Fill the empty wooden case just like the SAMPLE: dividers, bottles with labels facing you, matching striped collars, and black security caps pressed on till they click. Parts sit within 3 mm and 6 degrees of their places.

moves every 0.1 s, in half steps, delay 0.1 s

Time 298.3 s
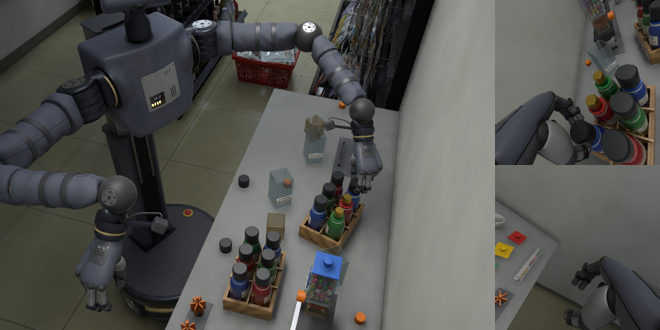C545 R434709366500600500464500407039t515520625i523574625m506574625r490540566l478539560e364667409 L587741478499600500481500598035t515479624i524429625m506430625r490458556l478458551e551670570

Lt500504500i500496500m500496500
Lt500504500i500495500m500494500r500500503l500502504
Lt500503500i500496500m500495500r500501504l500501503
Lr500501507l501502505
L499498502l501501503
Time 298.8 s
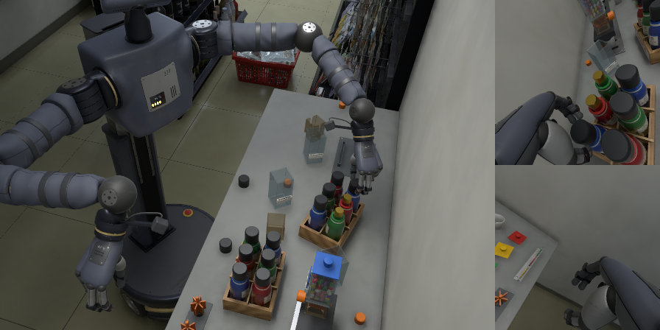C545 R434709366500600500464500407039t515520625i523574625m506574625r490540566l478539560e364667409 L587741478499600500481499598046t515484624i524423625m506423625r490459560l478459554e551670570

L499484502r500500504
L500472500t500495500i500504500m500504500r500500503l500500504
L497472500500500497500t500488500i500512500m500512500
L496480502t500488500m500512500
Lt500489500i500512500m500512500
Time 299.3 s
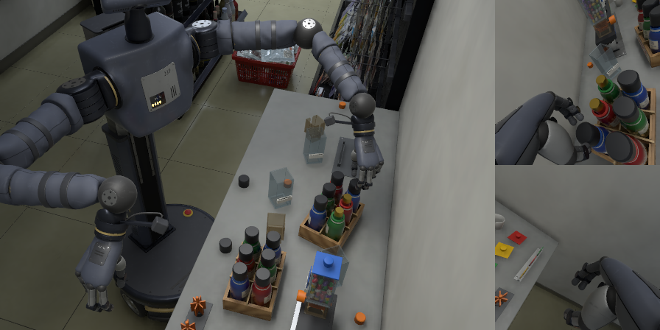C545 R434709366500600500464500407039t515520625i523574625m506574625r490540566l478539560e364667409 L587736478500600500481500598031t515476624i524430625m506430625r490460566l478461559e551668571

L500496500t500491500i500505500m500505500
Lt500497500i500505500m500505500
L500500500t500497500i500503500m500503500
L500506500t500497499i499503499m500503499
L500512500t500498500i500501500m500501500e498498499
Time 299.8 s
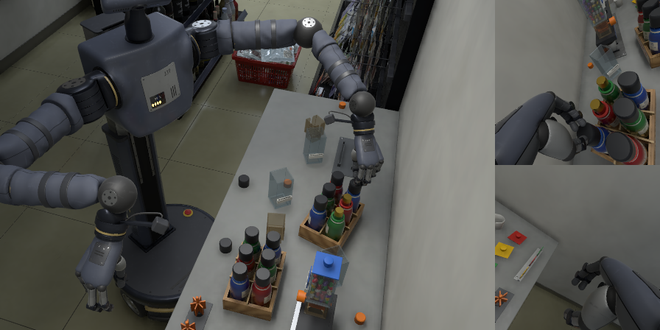C545 R434709366500600500464500407039t515520625i523574625m506574625r490540566l478539560e364667409 L587736478500600500481500598012t515467624i524440625m506440625r490460566l478460560e551667571

L500518500t500495498i499503499m500503499r500500499l501500499
L499524502t501489497i499505499m500505498r500500497l501500497
L499534502t502484495i499507498m500507497
L502540501t502487496r500500497l501500497
L502540504t501495498m500502499r500500497l500500498
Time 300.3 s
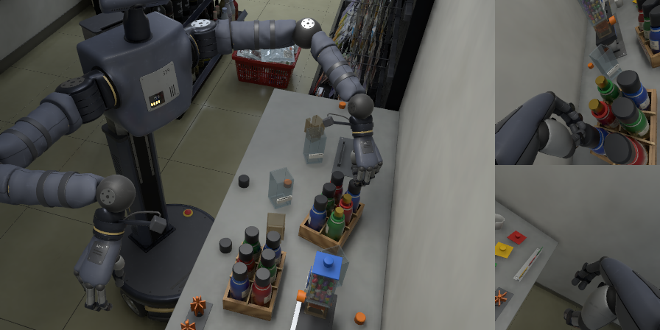C545 R433709367500600500464500407039t515520625i523574625m506574625r490540566l478539560e364667409 L586737477501600498481502598000t516456621i523446623m506446623r490460563l479460557e551668570

L500542507t500499500i500499501m500499501l500500498
L500544507t500502501i500498501m500498501r500500497l500500498
Lt500504501i501497501m500497501l500499498
Lt500505502i501497502m500497501r500499498
Lt499506503i501496502m500497502
L501540508t500503502i501497502m500498501r500499500
L501520508t500502501i500498501m500499501r500499499
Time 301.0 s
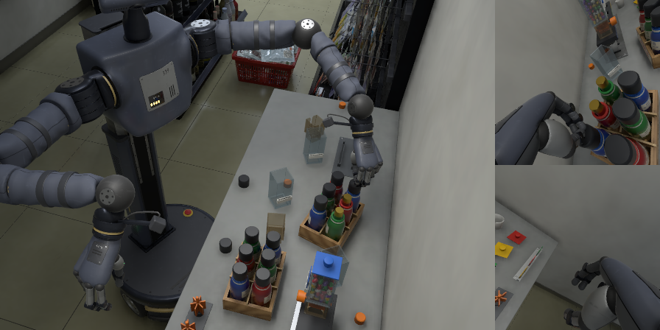C545 R433709367501600500464500407039t515520625i523574625m506574625r490540566l478539560e364667409 L587737477501600498480502598000t516456621i523447623m506445623r490459559l478459553e551669570

L499498509t500503501i501497501
L489486509503506502500t499509502i501492502m500494501r500500501l500500501
L471476513500512500500t499520503i501483502m500484502r500500504l501501504e497482525
L436468527500526500500t499526502i500478501m500478501r500501504l500501503e495480544
L404472539500538500500t500521500i500483500m500482500e494488560
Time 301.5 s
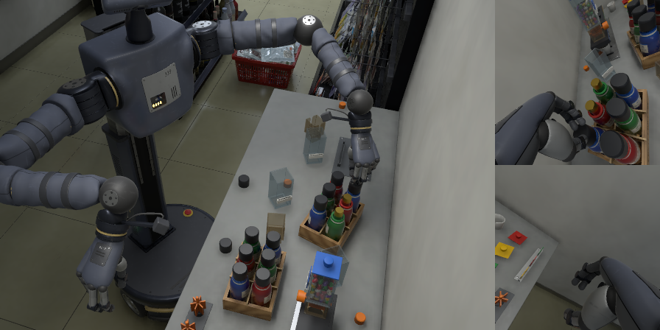C545 R434709366500600500464500407039t515520625i523574625m506574625r490540566l478539560e364667409 L582734480500600500488500599022t515471624i524433626m506433625r490459561l479460556e551666574

L391482544500546500500t500511500r500500502l500500502e491494563
L386490548500548500500t500504500r500500502
L383496548502548501500i500499500
L380502549502550501500r500500502l500500501
L380512549502550501500l500500501e491508536
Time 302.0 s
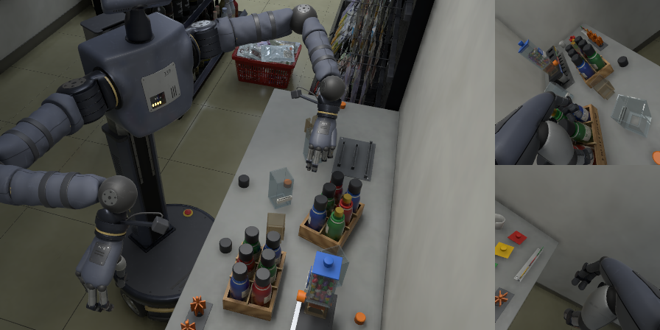C545 R434709366500600500464500407039t515520625i523574625m506574625r490540566l478539560e364667409 L551730493501600500531500595052t515487625i524420625m506419625r490459564l479460558e548665590

L383522548500548503500e493508527
L387534546500548503500r500501501e496514519
L390546546502546501500l501501501e499518504
L395558542502544501500e504520495
L403570538500540503500e507526488
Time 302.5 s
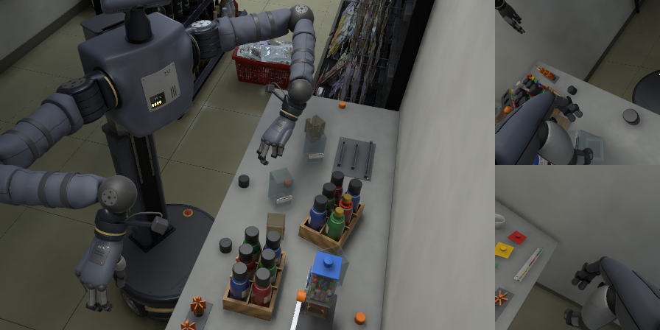C545 R434709367500600500464500407039t515520625i523574625m506574625r490540566l478539560e364667409 L520739506501600500569499572052t515487625i524420625m506419625r490460566l479461560e547668596

L419580533500534503500e509532474
Re500498500 L437586526500526500500e510534470
L458580517500516500500e508530471
L477568511500510500500
L492548504
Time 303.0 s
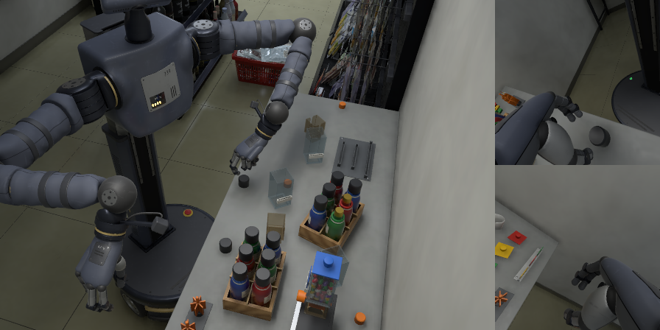C545 R434709366500600500464500407039t515520625i523574625m506574625r490540566l478539560e364667409 L502760512501600500585499553052t515487625i524420625m506419625r490460566l479461560e549677590

L496530502
L500512500
hold
L500500500
hold
L500502500
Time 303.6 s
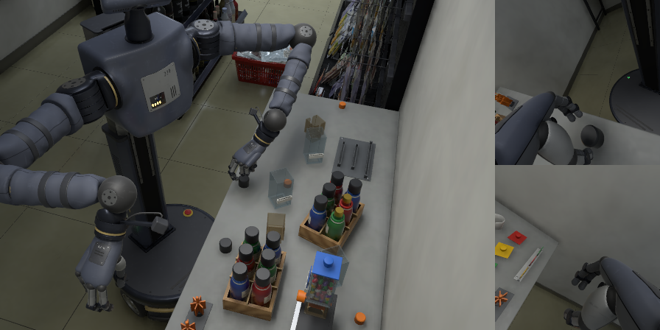C545 R434709366500600500464500407039t515520625i523574625m506574625r490540566l478539560e364667409 L502766513501600500586499552052t515487625i524420625m506419625r490460566l479461560e549680587

L502512501
L502526501
L502534501
L502534501t500496500i500504500m500504500
L500526503t500495500i500505500m500505500
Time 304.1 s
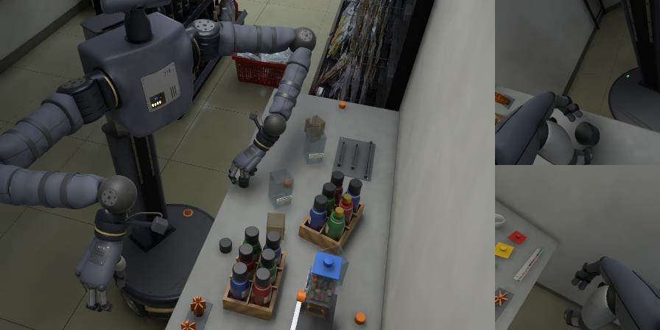C545 R434709366500600500464500407039t515520625i523574625m506574625r490540566l478539560e364667409 L502772513500600500586499552052t515486625i524420625m506420625r490460566l479461560e549683586

L500516500t500495500i500505500
Lt500495500i500505500m500504500
L500502500t500496500i500505500m500504500
Lt500496500i500505500m500504500
Lt500495500i500505500m500504500
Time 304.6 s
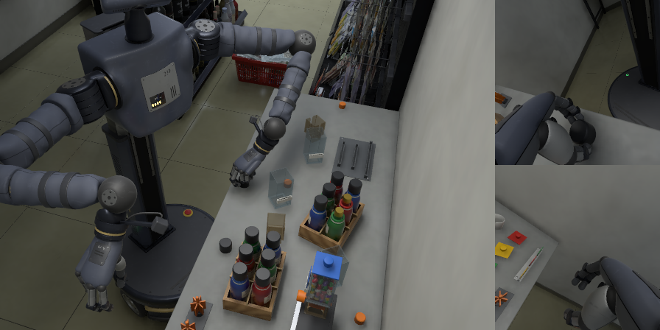C545 R434709366500600500464500407039t515520625i523574625m506574625r490540566l478539560e364667409 L502775513501600500586499552037t515479625i524428625m506427625r490460566l479461560e549685585

Lt500500499i500501500m500504501
Lm500504501
Lm500502500
Lt501491499i499505499m500502499r500500499l500500499
L500496500t501484498i499508499m500504498r500500497l500500497
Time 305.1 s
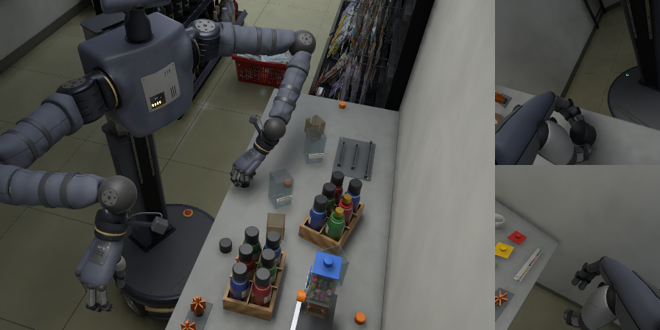C545 R434709366500600500464500407039t515520625i523574625m506574625r490540566l478539560e364667409 L502775513501600500586499552035t515480624i524430626m506431626r490460566l479461560e549685585

L500482500e502486501
L500460500m500505498r500500497l501500497e501474508
L505428496500498500500i499508498m500506498r500500497l501499497e499462524
L513400492500494500500t501487497r500500497e496452532
L523388485500488500500t501486497i499509498r500500497l500500498
